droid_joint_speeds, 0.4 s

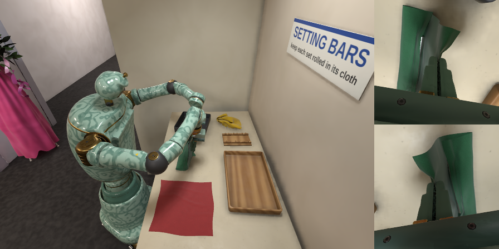R joints 104 20 -79 84 142 -130 25, 536 -77 113, -9 0 -100, -100 5 9, 2. L joints 113 18 -91 80 -116 118 112, 543 67 116, -10 0 -100, 99 -3 -10, 2. Torso joints 225. Base. Camera 577 -816 786, -7 82 -57, 100 5 -5

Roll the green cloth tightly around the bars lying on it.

[0.11, 0.11, -0.03, 0.31, 0.10, 0.07, 0.18, 0.97, 0.06, 0.11, 0.08, 0.34, -0.01, 0.03, 0.23, 0.97, 0.000, 0.000, 0.000, 0.000]
